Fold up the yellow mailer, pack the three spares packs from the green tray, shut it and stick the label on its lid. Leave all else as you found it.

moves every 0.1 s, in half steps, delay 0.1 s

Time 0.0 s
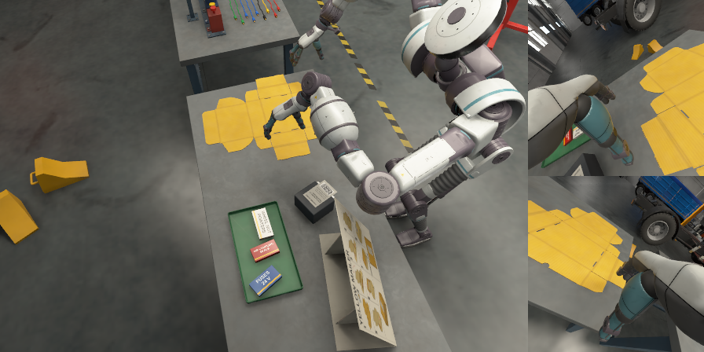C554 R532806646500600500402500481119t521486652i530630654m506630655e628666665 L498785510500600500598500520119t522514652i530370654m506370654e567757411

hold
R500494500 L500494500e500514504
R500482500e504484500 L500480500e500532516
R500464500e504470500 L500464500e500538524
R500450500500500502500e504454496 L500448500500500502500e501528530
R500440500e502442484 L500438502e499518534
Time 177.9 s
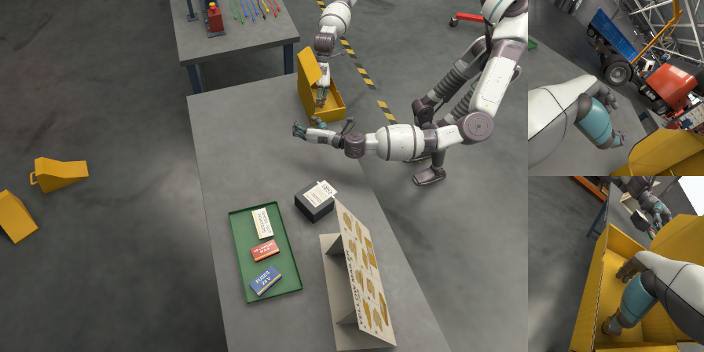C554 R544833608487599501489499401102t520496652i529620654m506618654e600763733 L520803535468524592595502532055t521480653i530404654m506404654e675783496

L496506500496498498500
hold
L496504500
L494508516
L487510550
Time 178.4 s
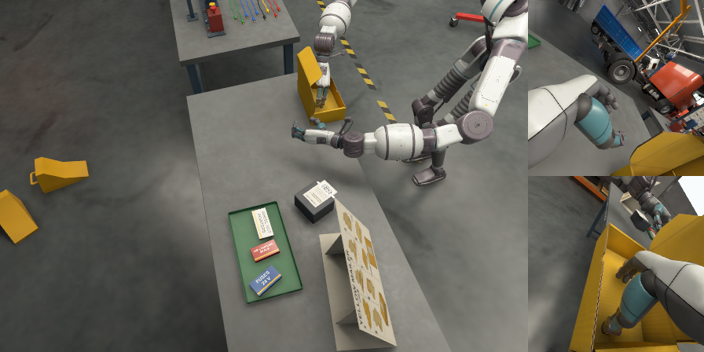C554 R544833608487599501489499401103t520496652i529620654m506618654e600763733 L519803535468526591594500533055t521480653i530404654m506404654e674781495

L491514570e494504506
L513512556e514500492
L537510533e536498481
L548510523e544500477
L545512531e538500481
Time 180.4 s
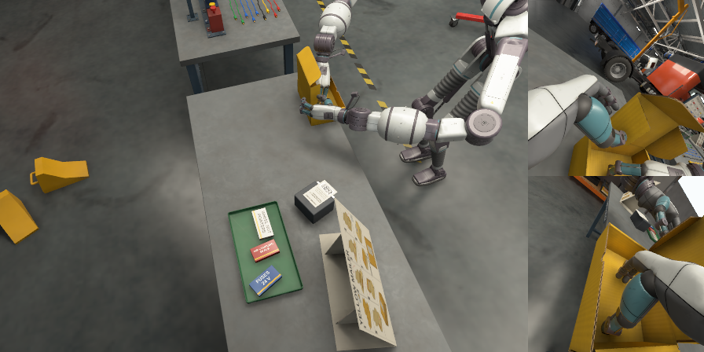C554 R544833608487599501489499401103t520496652i529620654m506618654e600763733 L529799566469526592595501532050t521478653i530408654m506408654e678775489

L490502510t500496500i500504500m500504500
L490504512500502500500t500501500i500504500m500504500
L492504512500502500500i500504500m500504500
L492504512i500504500m500504500
L492502510i500504500m500504500
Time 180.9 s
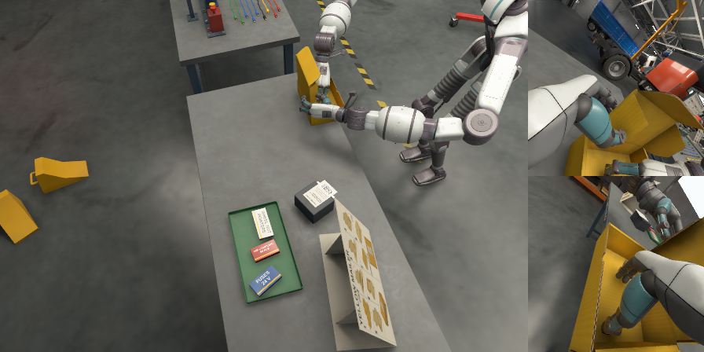C554 R544833608487599501489499401103t520496652i529620654m506618654e600763733 L528799568470526592595500530042t521477653i529415654m506415654e676775490

L492504512500502500500i500504500m500504500
L490504512i500504500m500504500
L490504510500502500500i500504500m500504500
L492504510i500504500m500504500
L494504510500502498500i500504500m500504500
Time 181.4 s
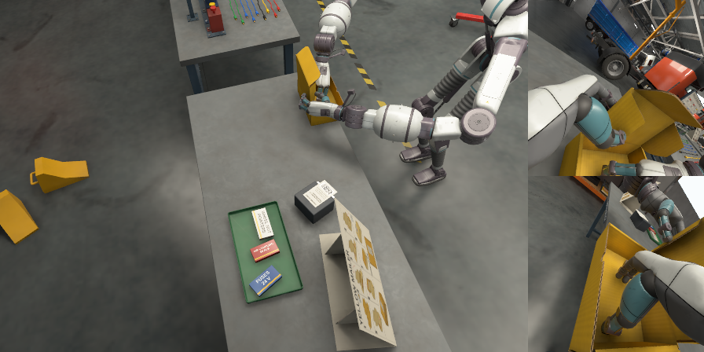C554 R544833608487599501489499401103t520496652i529620654m506618654e600763733 L527799571472526592596501529036t521478653i529421654m506421654e674776491

Li500504500m500504500
L494504502i500504500m500504500
Li500504500m500504500
Li500505500m500504500
Li501500500m500501500
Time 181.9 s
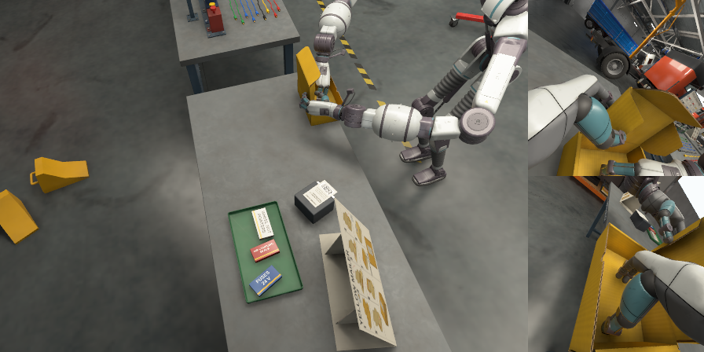C554 R544833608487599501489499401103t520496652i529620654m506618654e600763733 L527799572473526593596500528031t521479653i529427655m506427654e674775492

Lt502486499i500505498m500502499
Lt503472495i500513495m500505497
Lt504462490i499520491m500510495
Lt502473492i499518492m500510495
Lt501480494i499520492m501510497
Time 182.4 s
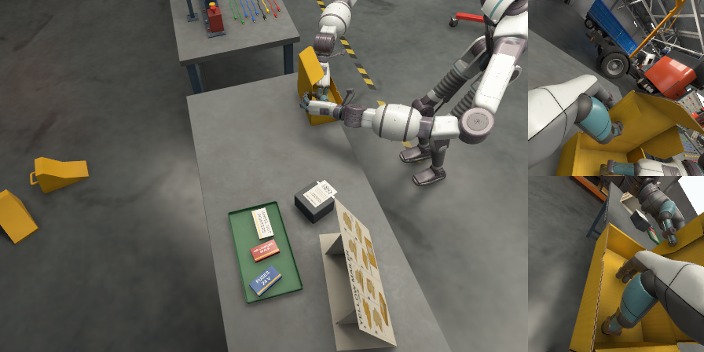C554 R544833608487599501489499401102t520496652i529620654m506618654e600763733 L527799572473526593596500528004t522458650i529435652m506433652e673775492

Lt502480493m501510497
Lt502478492i499521491m501511496
Lt501474491i497521491m500512496
hold
L496506502
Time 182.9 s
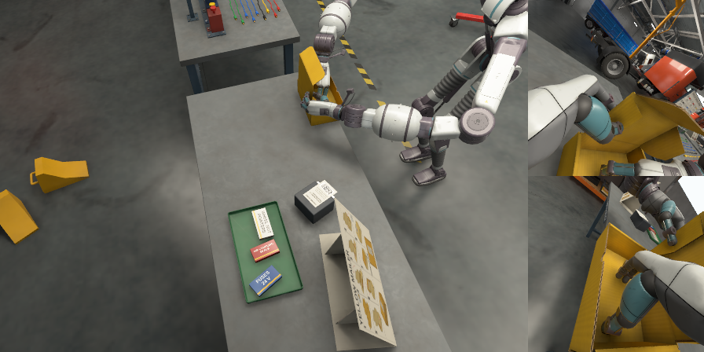C554 R544833608487599501489499401103t520496652i529620654m506618654e600763733 L527799572473526593596500528003t522460651i529438653m506436653e673775492

Lt503472490
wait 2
L498508500t501483495i500512495m501507497
L500508498t500497499i500502499m500501499e502496496
L502508498t500501500i500499500m500499500e504496496
L502508496e506498496
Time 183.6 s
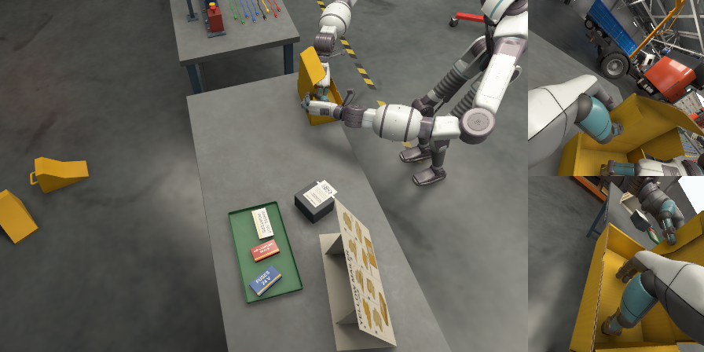C554 R544833608487599501489499401102t520496652i529620654m506618654e600763733 L527799572473526593596500528005t521462652i528438654m505436654e674775491

L502506494t500501500e506500496
L500506492i500500499m500500499e506500496
L500506492t500503499i500497499m500497499e506500496
L502506492t500506500i500486501m500489500e506500496
L502504490t500509500i501481500m500483499e508500496
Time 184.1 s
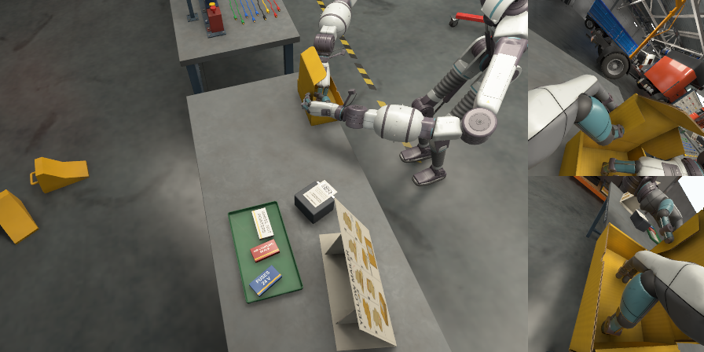C554 R544833608487599501489499401102t520496652i529620654m506618654e600763733 L529799571473526593596500528014t521467652i528433653m505431654e675775491

L502504488t500512501i501478500m501484499e508500496
L502504484t500515501m501485500e510502496
L504506478t500516500i501490501m501489501e514506496
L501504470t500515500i501494501m500491501e514508496
L499504464t501511500e514508498
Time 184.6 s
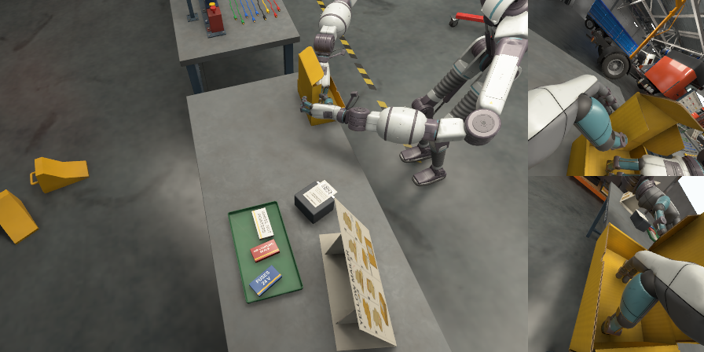C554 R544833608487599501489499401103t520496652i529620654m506618654e600763733 L531799566473526593596500528059t521487653i530407654m506408654e678775489

L497504458t501499500i500498500e514508498
L497502450t500493500e516508498
L503508438t500492500e522508494
L507504430t500495500e526506493
L507504450t500496500e518504494
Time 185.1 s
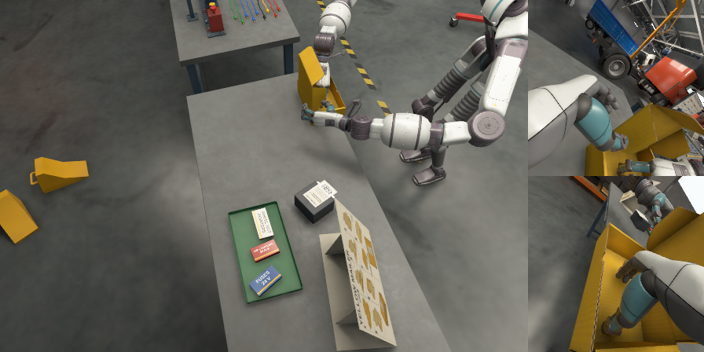C554 R544833608487599501489499401103t520496652i529620654m506618654e600763733 L532799554473526592596500528062t522486653i530405655m506404654e682777489

Lt500497500e508502498
Lt500497500
L494504502t500497500
Lt499497500
hold
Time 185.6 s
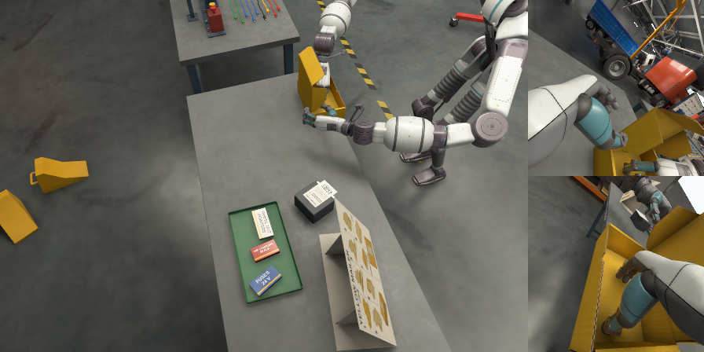C554 R544833608487599501489499401103t520496652i529620654m506618654e600763733 L533799549473526593596500528057t522482653i530405655m506404654e684778488

R502502506 L510504498492506506500t500503500i500495500m500495500
R508450508 L534504497478520516500t500507500i500491500m500492500
R512400510e493450526 L556504495468530523500t500510500i500489500m500490500
R518368516498502500500t501500500e493436534 L568498495463534527500t500511500i500489500m500489500
R529386541496510498500 L572502495461534527500t500510500i500491500m500490500e526492487
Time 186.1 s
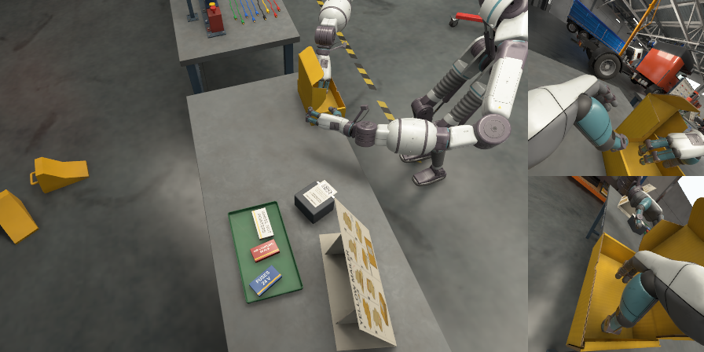C554 R545820610487599501489499401099t521498653i530618655m506618654e599759736 L540800549482539590598515513074t521489653i530394655m506395654e687779487

R538414577494520496500 L568504497461536527500m500494500e524486484
R538438609490526496500 L564506503461536527500
R534460627488526496500 L566508511461536525500
R529476633490524496500 L563510527461536525500
R525484635492524496500 L561512541461536525500
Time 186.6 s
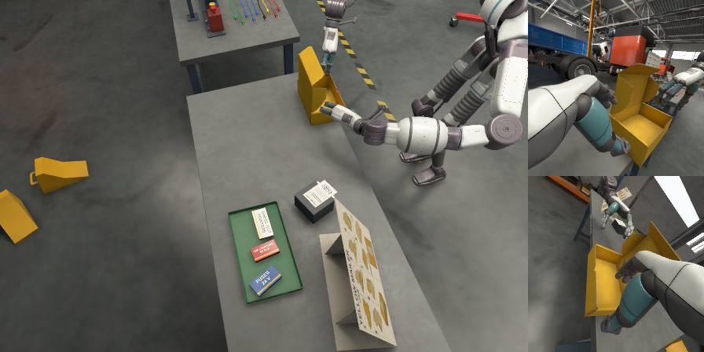C554 R554802632488599496471492405099t521498653i530618655m506618654e610748759 L558802549494565576590536476090t521497653i530387655m506387654e694776483

R519490634492524496500e598460608 L557516555461536525500
R519494636492522496500 L557518561461536525500e502482490
R517492638492522496500 L557518563461536525500e500480490
R519492638490522496500 L559516561461536527500
R521494636490522496500 L551520565461536525500
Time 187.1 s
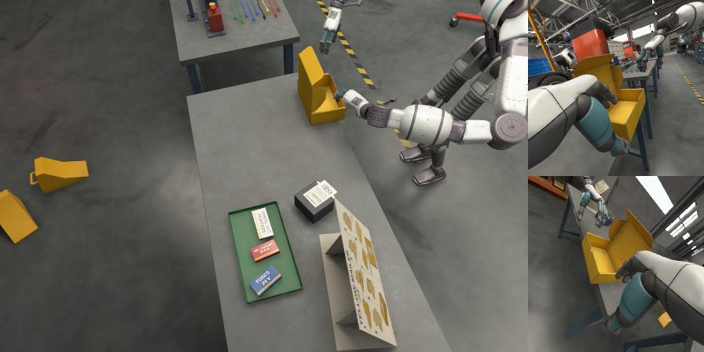C554 R560799666489599490452486413099t522498653i530618655m506618654e636738786 L573807562495586551567540438090t521497653i530387655m506387654e697773481

R519492634492522498500 L535524573461534525500
R514492606494516498500 L516532580461534525500
R507500556498508498500 L502540584461534525500
L492542586461534525500e431512531
L490544586461534525500e427512535
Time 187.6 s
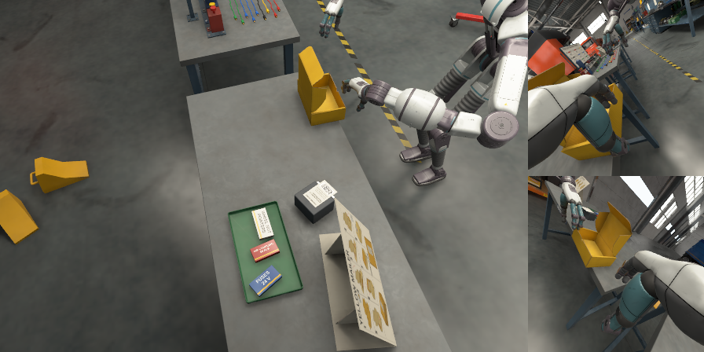C554 R564797691489598486441482422099t521498653i530618655m506618654e660727800 L578816582483597519533524409090t521497653i530387655m506387654e686774485

L492542586463534527500e427514541
L494540588463534527500
L489536574470528521500
L475532550482516512500
L460526523492504506500
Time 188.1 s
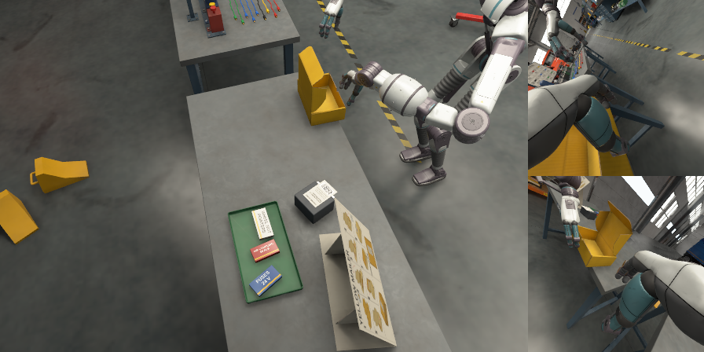C554 R564797690489598486441482422099t521498653i530618655m506618654e660727800 L574825600467594499507501400090t521497653i530387655m506387654e671777494

L454520511498496502500
L462514505500494500500
hold
hold
L500500498
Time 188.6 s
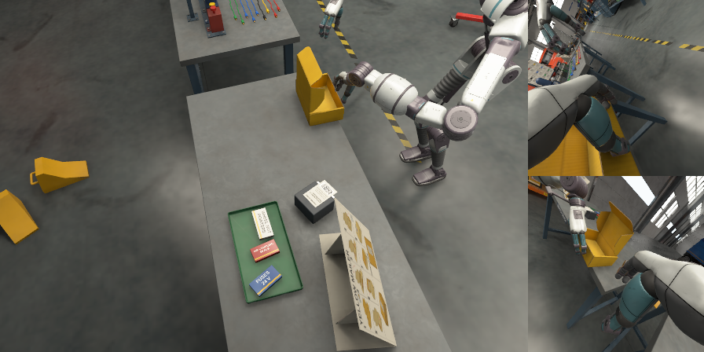C554 R564797690489598486441483421099t521498653i530618655m506618654e659727800 L566829602466594497508500400090t521497653i530387655m506387654e664780500

R500500500
hold
hold
R502496500 L504498500
hold
hold
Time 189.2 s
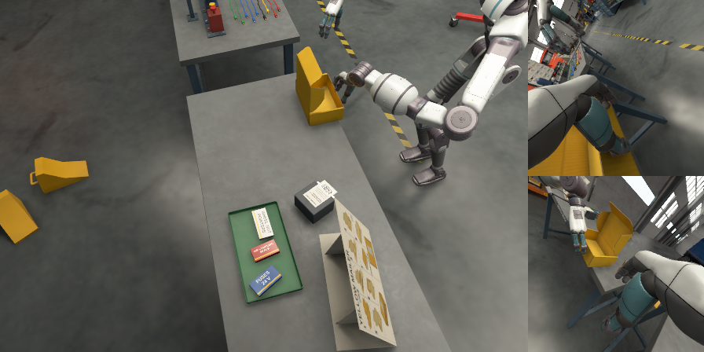C554 R564797690489598486441483421099t521498653i530618655m506618654e660727800 L566829602466594497509500400090t521497653i530387655m506387654e665780500

hold
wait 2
B501500500
B503500500
B505500500
B506500500
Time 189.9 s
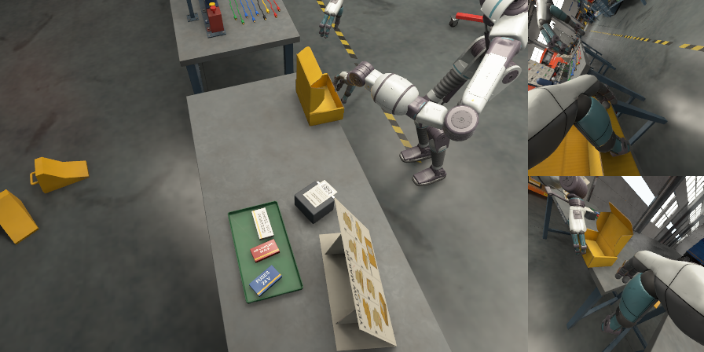C554 R564796690489598486441482421099t521498653i530618655m506618654e659727800 L566828602466594497509500400090t521497653i530387655m506387654e664780500

B508500500
B509500500
B510500500
B510500500
B511500500
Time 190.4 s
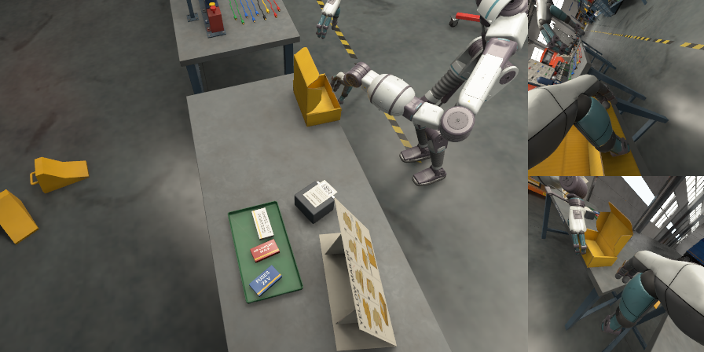C554 R560796689489598486441483421099t521498653i530618655m506618654e655727799 L562829601466594497509500400090t521497653i530387655m506387654e660780499

B511500500
B511500500
B510500500
B509500500
B508500500
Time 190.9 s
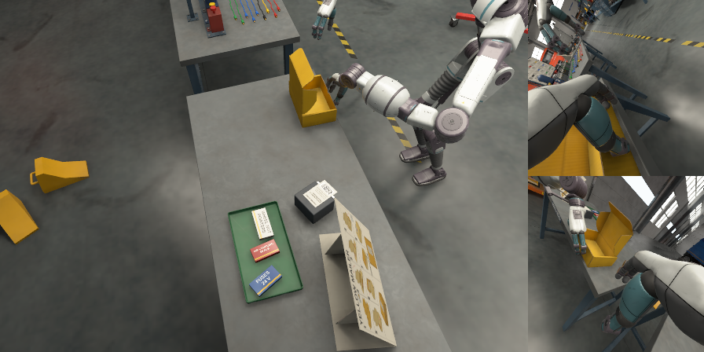C554 R554797688489598486441483421099t521498653i530618655m506618654e650727798 L557829600466594497509500400090t521497653i530387655m506387654e655780498

B507500500
B506500500
B504500500
hold
hold
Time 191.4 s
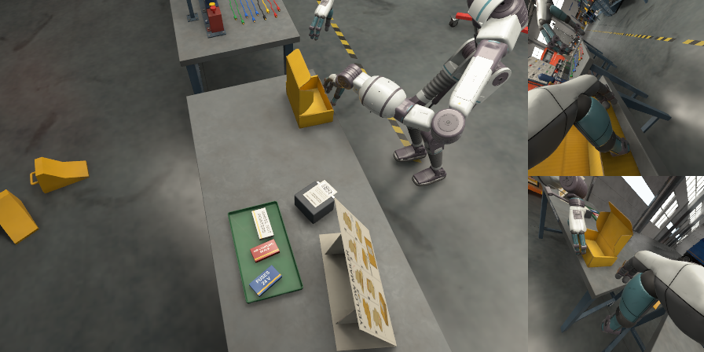C554 R551797687489598486441483421099t521498653i530618655m506618654e647727797 L553829599466594497509500400090t521497653i530387655m506387654e652780497

B501500500
B503500500
B505500500
B507500500
B508500500
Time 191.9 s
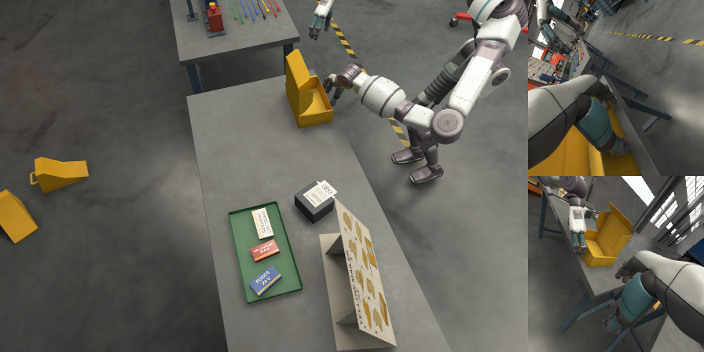C554 R550796687489598486441482422099t521498653i530618655m506618654e646727797 L553828599466594497509500400090t521497653i530387655m506387654e651780497

B509500500
B510500500
B511500500
B511500500
B511500500
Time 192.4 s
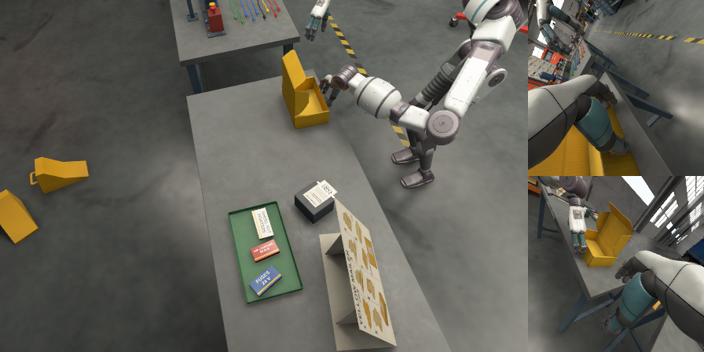C554 R546796686489598486441482421099t521498653i530618655m506618654e641727796 L548829598466594497509500400090t521497653i530387655m506387654e646780496

B510500500
B510500500
B509500500
B508500500
B507500500
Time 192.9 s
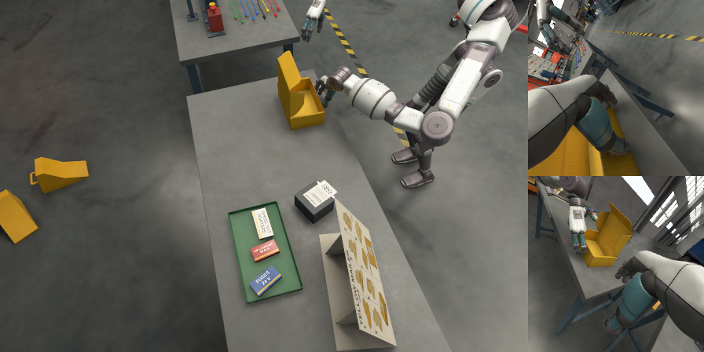C554 R540796685489598486441483421099t521498653i530618655m506618654e635727794 L542829596466594497509500400090t521497653i530387655m506387654e640780494

B506500500
hold
B502500500
hold
B502500500
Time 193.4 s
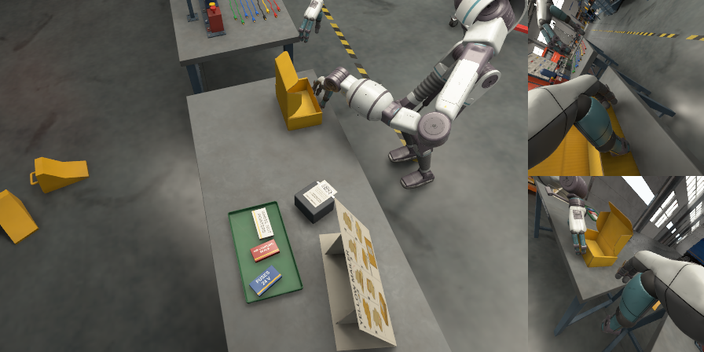C554 R538797684489598486441483421099t521498653i530618655m506618654e633727794 L540829596466594497509500400090t521497653i530387655m506387654e638780494

B503500500
B505500500
B507500500
B508500500
B509500500
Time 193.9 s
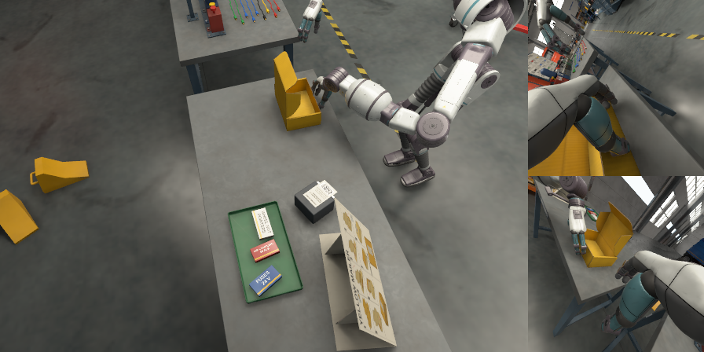C554 R536796684489598486441482421099t521498653i530618655m506618654e632727794 L539829595466594497509500400090t521497653i530387655m506387654e637780494

B510500500
B511500500
B511500500
B511500500
B510500500
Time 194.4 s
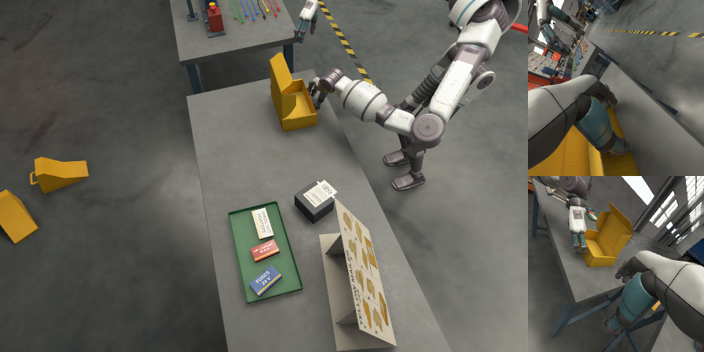C554 R531796683489598486441483421099t521498653i530618655m506618654e627727792 L534829594466594497509500400090t521497653i530387655m506387654e632780492

B510500500
B509500500
B508500500
B506500500
B505500500
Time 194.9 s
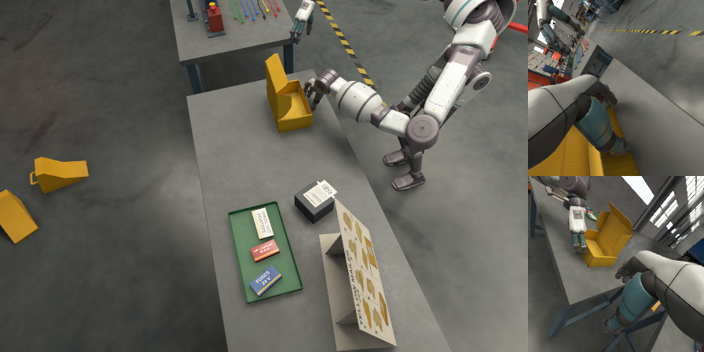C554 R526797682489598486441483421099t521498653i530618655m506618654e622727791 L529829593466594497509500400090t521497653i530387655m506387654e627780491

B504500500
hold
hold
B501500500
B503500500
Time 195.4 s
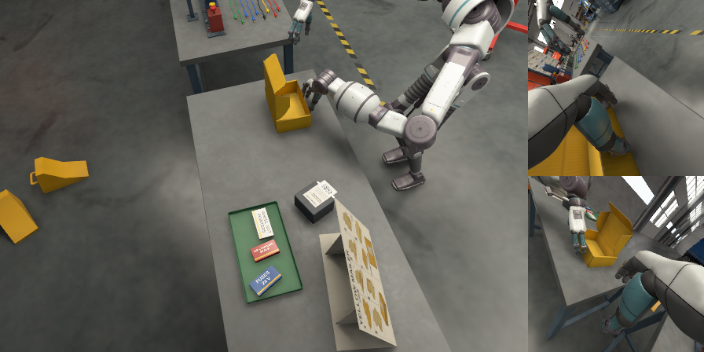C554 R525797681489598486441483421099t521498653i530618655m506618654e620727791 L527829593466594497509500400090t521497653i530387655m506387654e625780491

B506500500
B507500500
B509500500
B509500500
B510500500
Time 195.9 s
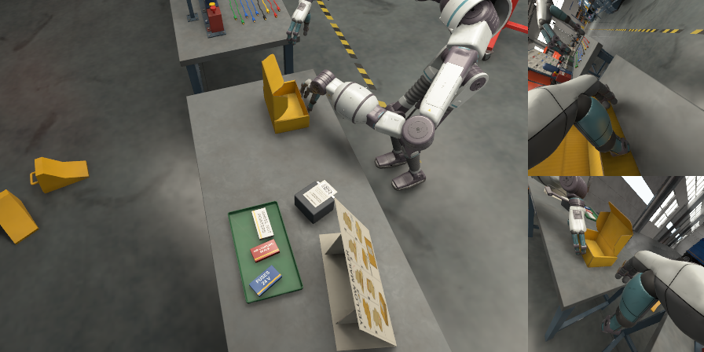C554 R522797681489598486441483421099t521498653i530618655m506618654e618727790 L524829592466594497509500400090t521497653i530387655m506387654e623780490

B510500500
B511500501
B511500501
B511500500
B510500499
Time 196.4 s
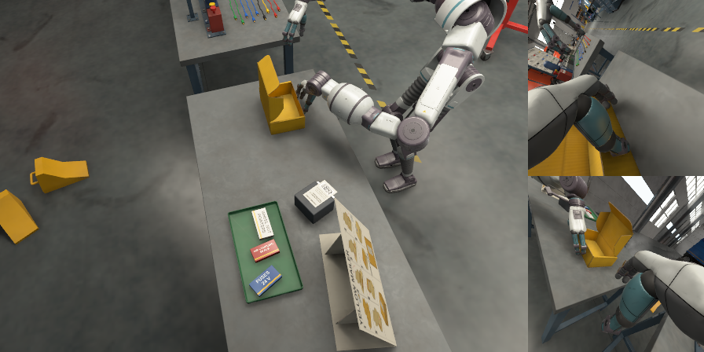C554 R517796679489598486441483421099t521498653i530618655m506618654e612727789 L519829591466594497509500400090t521497653i530387655m506387654e618780489

B509500500
B507500500
B506500500
B505500500
hold
